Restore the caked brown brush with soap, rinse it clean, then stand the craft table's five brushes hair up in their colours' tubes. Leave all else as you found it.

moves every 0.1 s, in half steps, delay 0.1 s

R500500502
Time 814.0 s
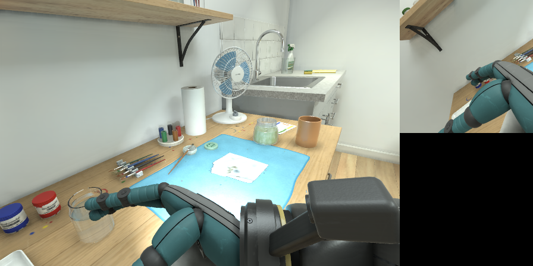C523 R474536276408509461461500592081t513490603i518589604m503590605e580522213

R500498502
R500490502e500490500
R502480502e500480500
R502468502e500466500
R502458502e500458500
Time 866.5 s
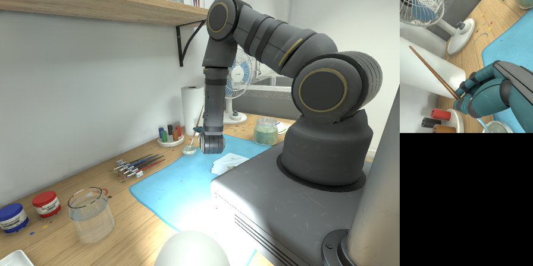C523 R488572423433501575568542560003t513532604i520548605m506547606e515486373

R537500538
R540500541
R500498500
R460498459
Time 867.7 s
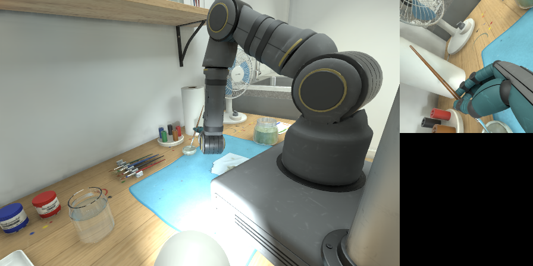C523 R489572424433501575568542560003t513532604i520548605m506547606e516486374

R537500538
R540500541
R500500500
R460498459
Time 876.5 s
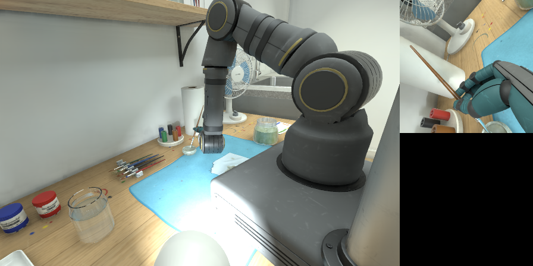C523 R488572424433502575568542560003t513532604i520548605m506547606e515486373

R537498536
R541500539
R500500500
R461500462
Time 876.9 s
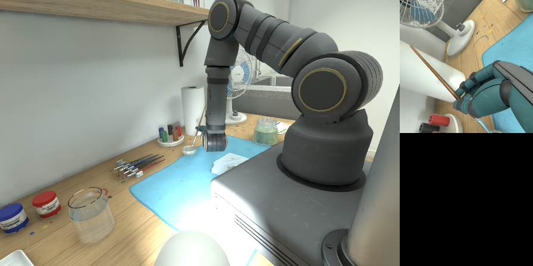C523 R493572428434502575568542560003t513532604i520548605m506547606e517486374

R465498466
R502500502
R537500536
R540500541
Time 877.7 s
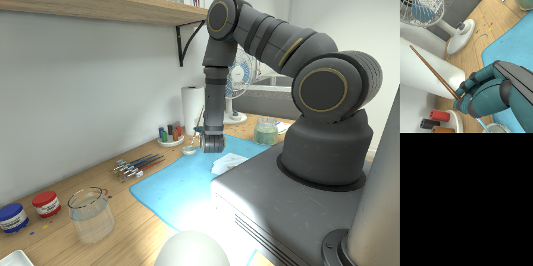C523 R489572425433502575568542560003t513532604i520548605m506547606e516486374

R516500517
hold
hold
hold
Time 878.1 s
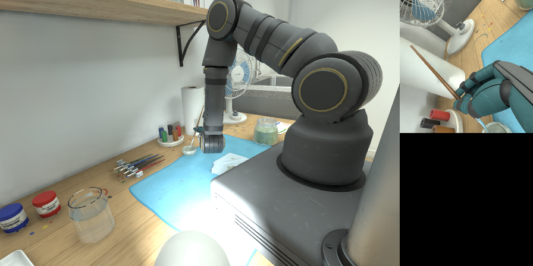C523 R491572426433502575568542560003t513532604i520548605m506547606e516486374

R512500514
R517500519
R495498495
R465498464
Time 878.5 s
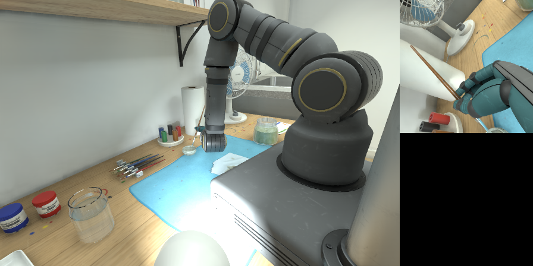C523 R492572428434502575568542560003t513532604i520548605m506547606e517486374

R474500472
R507500505
R539500538
R538500540
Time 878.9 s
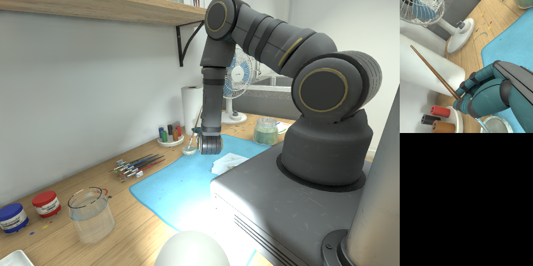C523 R491572426434502575568542560003t513532604i520548605m506547606e516486374

R500500500
R460500459
R465498464
R502500502
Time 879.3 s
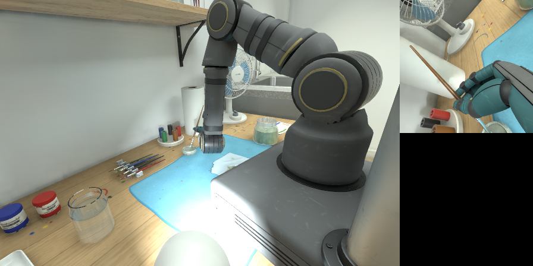C523 R488572424433502575568542560003t513532604i520548605m506547606e515486373

R537500538
R540500541
R500500500
R462498460
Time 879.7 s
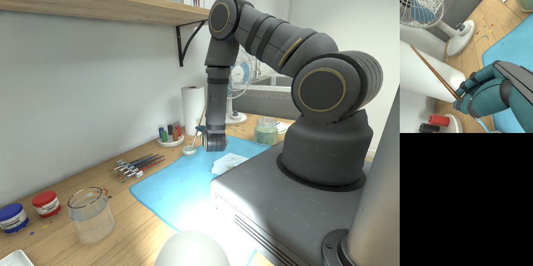C523 R493572429434502575568542560003t513532604i520548605m506547606e517486375

R465500464
R502500502
R537500538
R540498541
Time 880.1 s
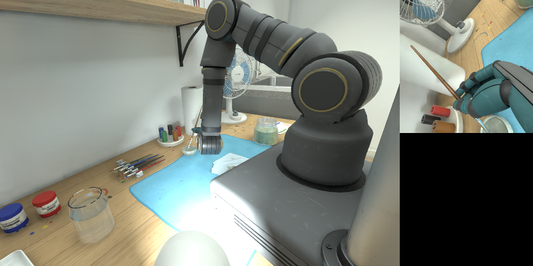C523 R490572425434502575568542560003t513532604i520548605m506547606e515486373

R500500500
R460500459
R465500464
R504500503
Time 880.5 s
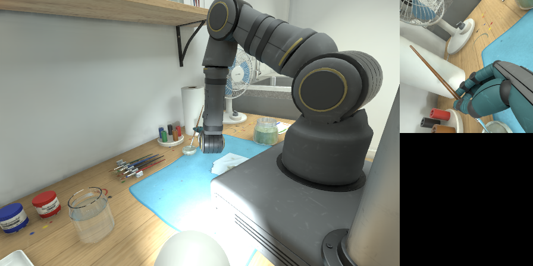C523 R488572424433502575568542560003t513532604i520548605m506547606e515486373

R537500536
R540500541
R500498500
R460498459
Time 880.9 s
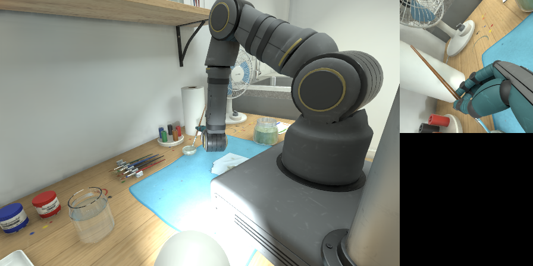C523 R493572429434502575568542560003t513532604i520548605m506547606e517486375

R465498464
R502500502
R537500538
R540500541
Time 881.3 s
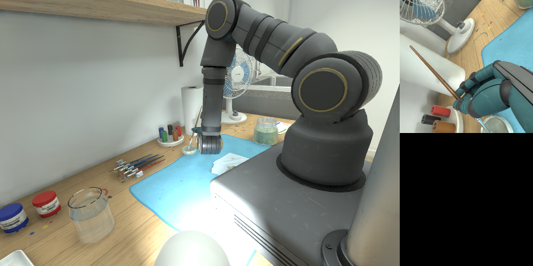C523 R491572426434502575568542560003t513532604i520548605m506547606e516486374

R500500500
R460500459
R465500464
R504500503
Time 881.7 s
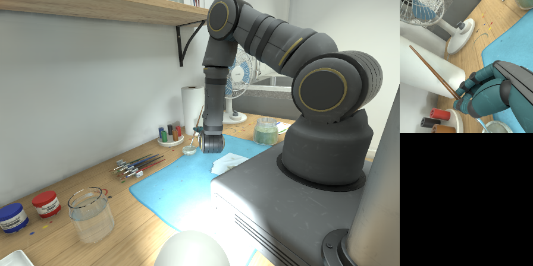C523 R488572424433502575568542560003t513532604i520548605m506547606e515486373

R537500538
R540500541
R500500500e495498493
R460498459
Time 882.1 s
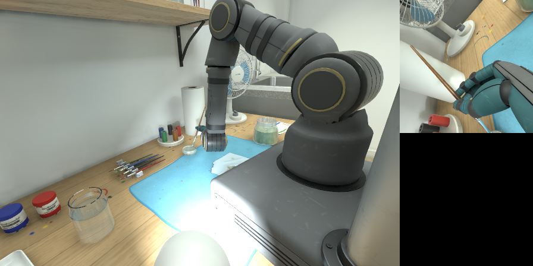C523 R493572429434502575568542560003t513532604i520548605m506547606e517486375

R465498464
R502500502
R537500536
R540500541
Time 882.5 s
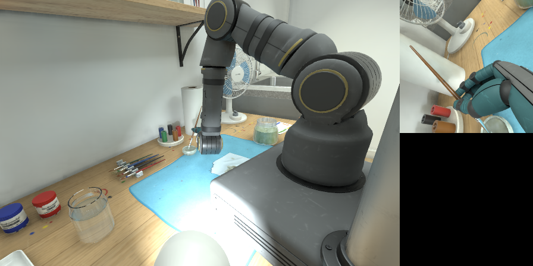C523 R490572425434502575568542560003t513532604i520548605m506547606e515486373

R500500500
R462500460
R465500464
R502500502
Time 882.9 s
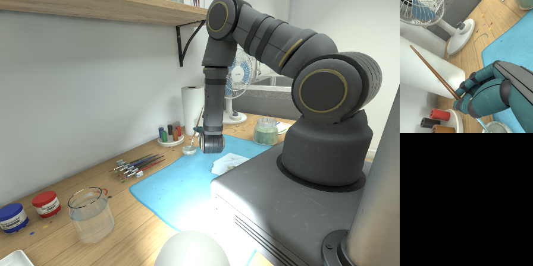C523 R488572424433502575568542560003t513532604i520548605m506547606e515486372

R537498538
R540498541
R500500498
R462500460
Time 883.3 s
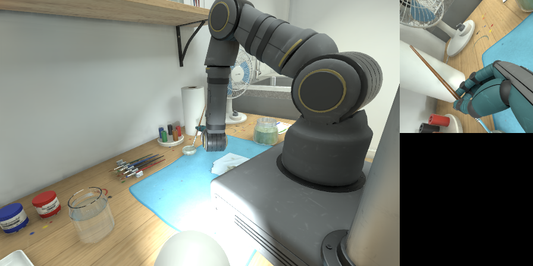C523 R493572429434502575568542560003t513532604i520548605m506547606e517485374

R465500466
R502500502
R537500536
R540500541
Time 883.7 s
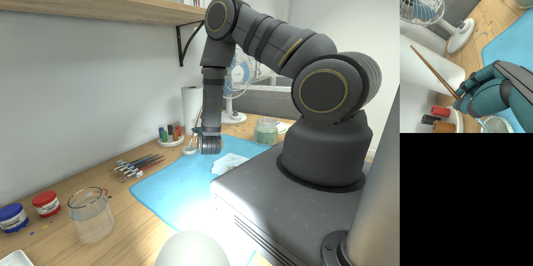C523 R491572426434502575568542560003t513532604i520548605m506547606e516486373

R502500502
R465498466
R467498467
R496500497
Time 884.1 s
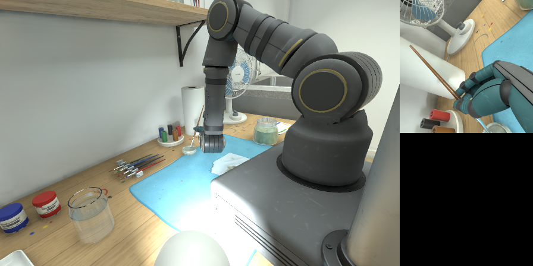C523 R489572424433502575568542560003t513532604i520548605m506547606e515486373

R516500517
hold
hold
R502500500
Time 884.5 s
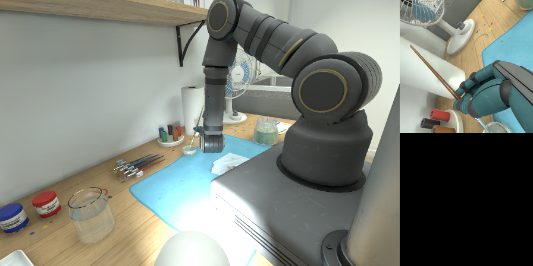C523 R491572426433502575568542560003t513532604i520548605m506547606e516486373

hold
R502498500
R502490502
R505480505500498498500
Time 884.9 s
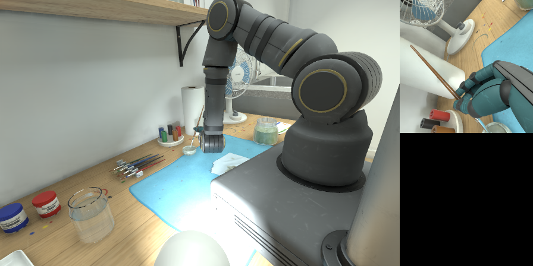C523 R491571426433502575568542560003t513532604i520548605m506547606e516485373

R514462512501496496500
R527448522501494494500
R545436535501494494500
R562432546499494492500
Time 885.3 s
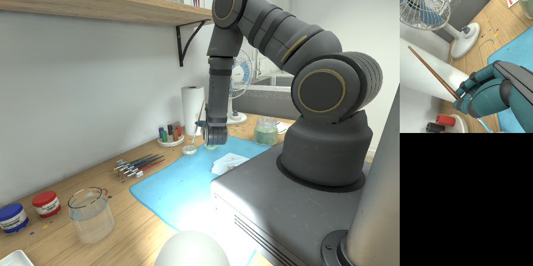C523 R495564429431504573568540562003t513532604i520548605m506547606e522477371

R577436552499494492500
R589444554502494490500
R597452553501494492500
R602458550501496492500
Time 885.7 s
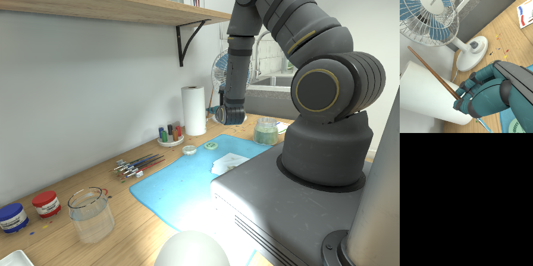C523 R509553439429507570567536565003t513532604i520548605m506547606e533468367

R606462545499496492500
R609464539500496490500
R612466532500498490500
R616470524500498490500
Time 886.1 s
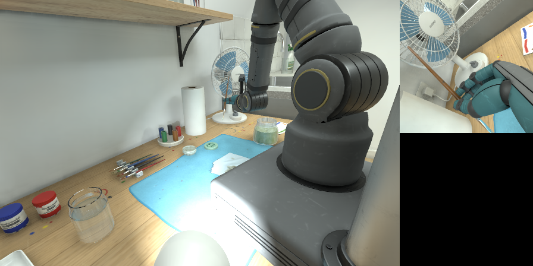C523 R528547446428511568568532566003t513532604i520548605m506547606e543464365

R617474516500498488500
R616478506500498488500
R614484493500500488500
R610490483500502486500
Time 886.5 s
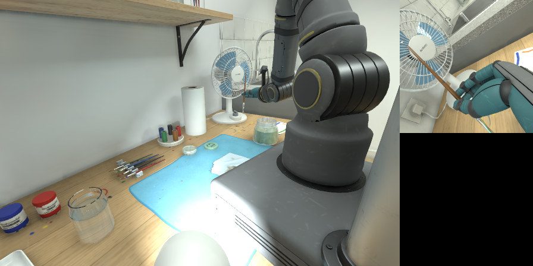C523 R549543447428517568569528567003t513532604i520548605m506547606e551462363

R597498477498502486500
R579504474498502488500e516498498
R552506478500500490500
R531506485499500494500
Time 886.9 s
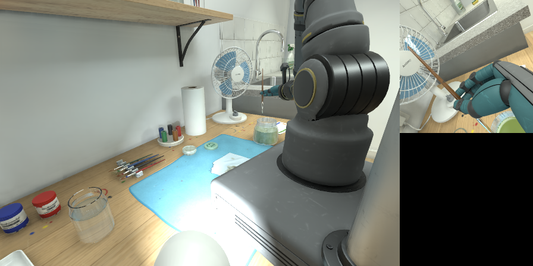C523 R564543443430522568572523566003t513532604i520548605m506547606e555461362

R513504492
R507502497
hold
hold
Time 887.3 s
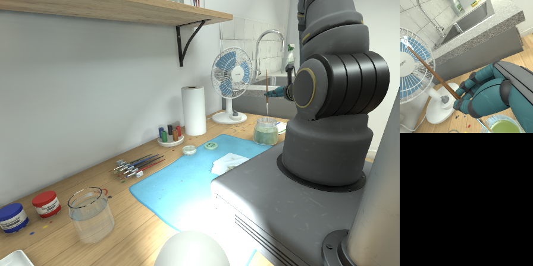C523 R566544441431524568572522566003t513532604i520548605m506547606e555461362

hold
R500510502
R500524502498500500500
R499546504
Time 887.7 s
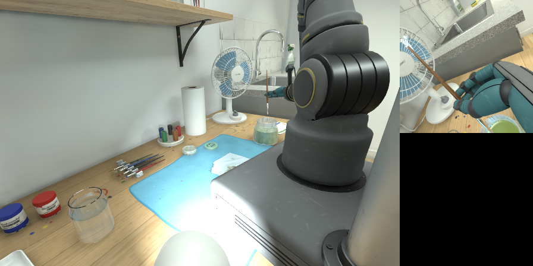C523 R566546441431524568572522566003t513532604i520548605m506547606e555462364

R499564504496500499500
R500576502
R500574502
R500560500
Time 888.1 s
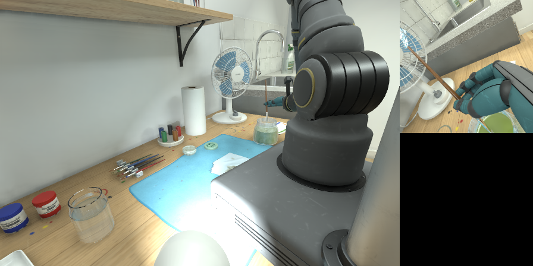C523 R566558442431525567572523566003t513532604i520548605m506547606e556470374

R502542500
R508522499
R512510502
R504502513
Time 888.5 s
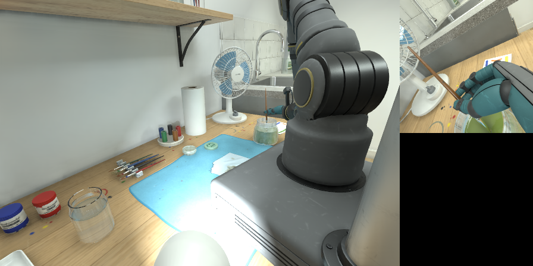C523 R567563442431525568572523566003t513532604i520548605m506547606e557475379

R491500519
R476500508
R473498490
R488498472
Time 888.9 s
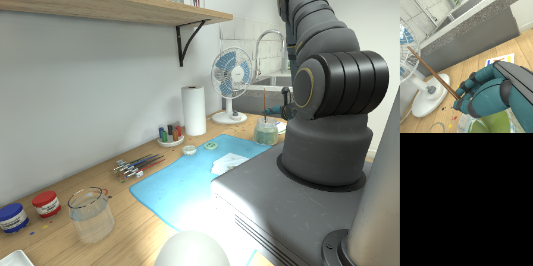C523 R564563443431525568572523565003t513532604i520548605m506547606e556475379

R511498469
R528500488
R530500513
R512500530
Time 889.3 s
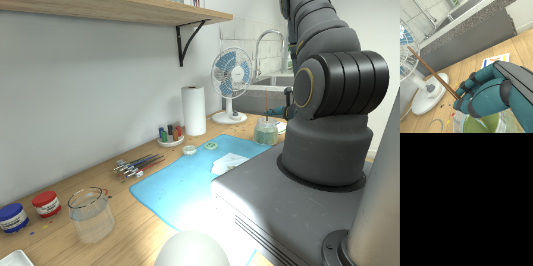C523 R567563440431525568572523565003t513532604i520548605m506547606e557474378

R489500531
R470500512
R469500489
R488500472e488494496
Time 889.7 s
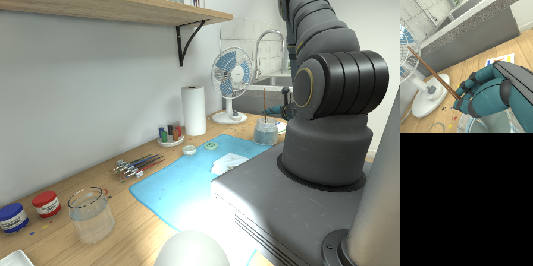C523 R565563444431525568572523565003t513532604i520548605m506547606e557475379

R511498471
R528500490
R530500513
R512500528
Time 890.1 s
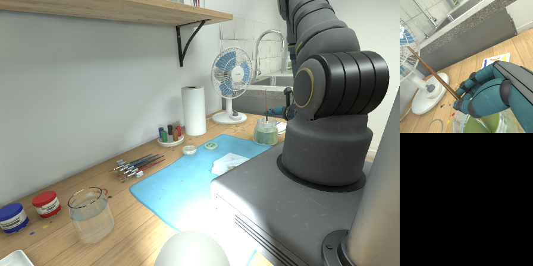C523 R568563441431525568572523565003t513532604i520548605m506547606e557475379

R487500530
R470500512
R469500491
R488500484
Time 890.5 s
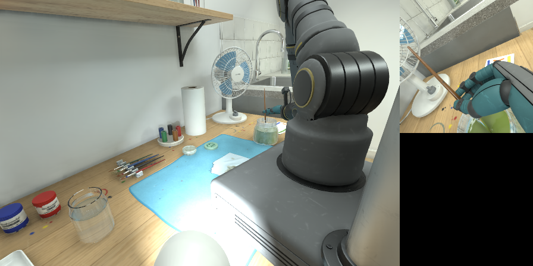C523 R564563443431525568572523565003t513532604i520548605m506547606e555475379

R510498489
R517490497
R510476500
R502454500
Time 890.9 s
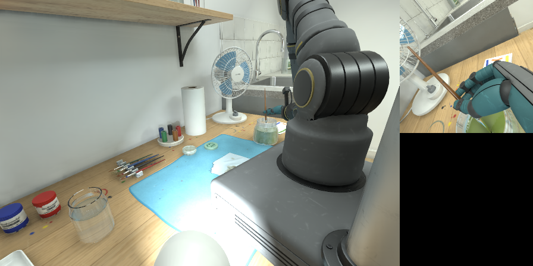C523 R566562442431525568572523565003t513532604i520548605m506547606e556474377

R500436502
R500424500
R500424500
R500438500
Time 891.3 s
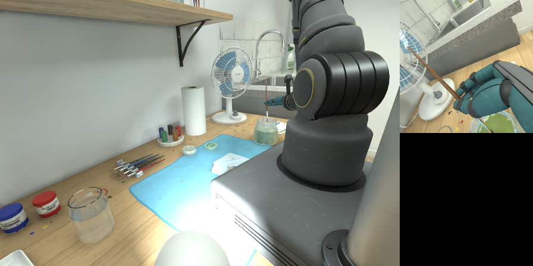C523 R566551442431525568572523565003t513532604i520548605m506547606e556467370

R500456502
R500478502
hold
hold
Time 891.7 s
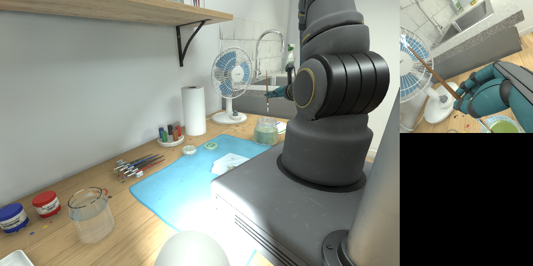C523 R566544442431525568572523565003t513532604i520548605m506547606e555461362

hold
R495496503502500502500
R489494508503500505500
R473492520504500511500
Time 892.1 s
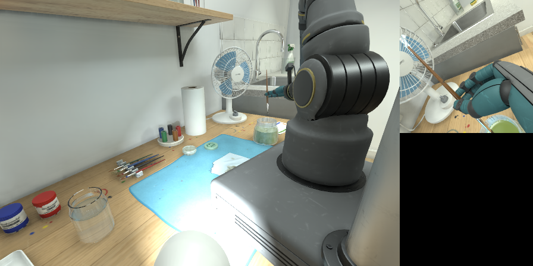C523 R565544442431524568572523566003t513532604i520548605m506547606e555461362

R455494529506500515500
R432496536507502519500
R412498535507502519500
R395504526505502517500
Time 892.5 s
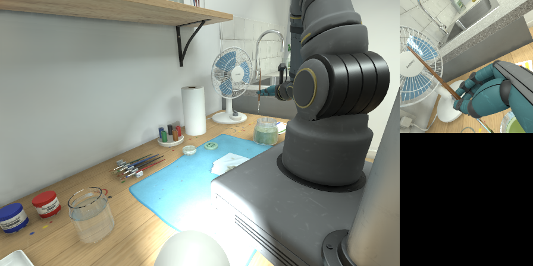C523 R555542448429514569570528566003t513532604i520548605m506547606e552463365

R384510515504502515500
R381516500504502513500
R380520488502502512500
R382522476500502510500e446512506
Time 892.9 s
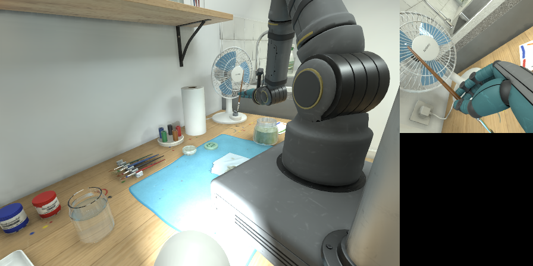C523 R534544449429506570568532566003t513532604i520548605m506547606e545465367

R386524468501504508500
R387528458499504508500
R390530453499504508500
R393534445499504506500
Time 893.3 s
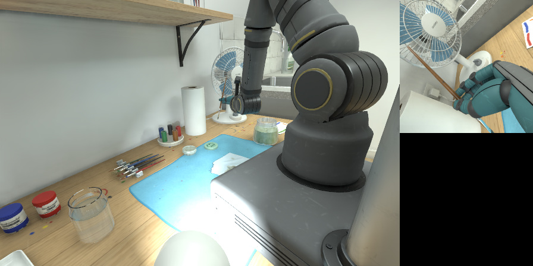C523 R514549442430503572568536564003t513532604i520548605m506547606e535467367

R398538440499504506500
R407546437497504506500
R414552438497504506500
R431556447497504504500
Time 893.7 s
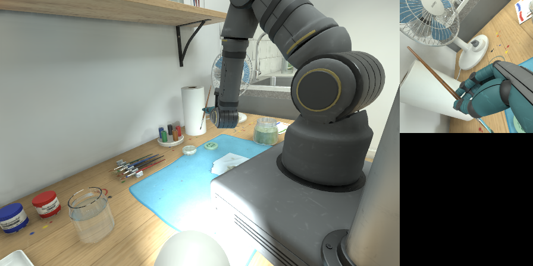C523 R497557431432501573568539562003t513532604i520548605m506547606e525473369

R448556458497504504500
R470548473
R484536485
R495520495
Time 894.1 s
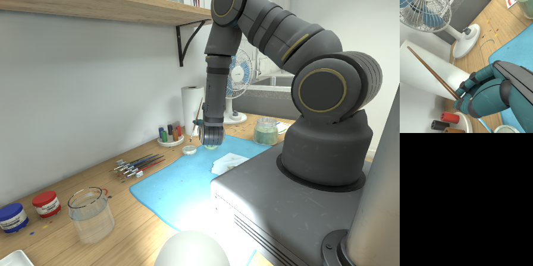C523 R490566425434501575569541560003t513532604i520548605m506547606e518481371

hold
hold
hold
R499506504498500498500
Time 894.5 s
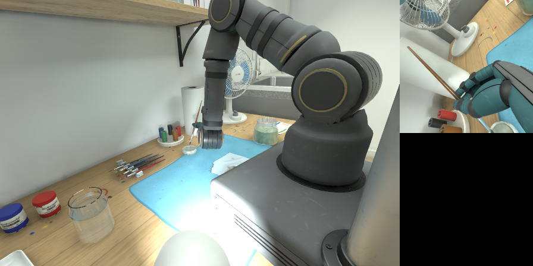C523 R490567425433501575568541561003t513532604i520548605m506547606e517482372

R501514506497500495500
R501520508495498495500
R505520509493498495500
R512516516
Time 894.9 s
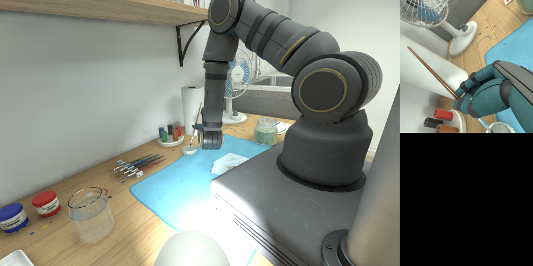C523 R490570426433505574569540560003t513532604i520548605m506547606e517483372

R517510519
R493506493
R465502462
R474500472
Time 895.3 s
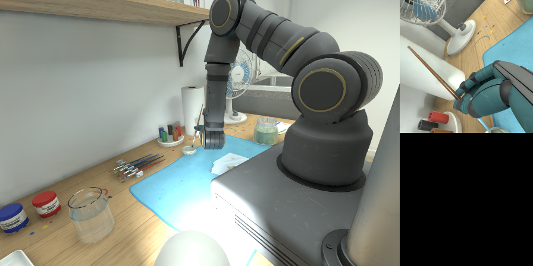C523 R489571425433506574569541560003t513532604i520548605m506547606e516484373

R507500507
R536500540
R538500542
R500500500
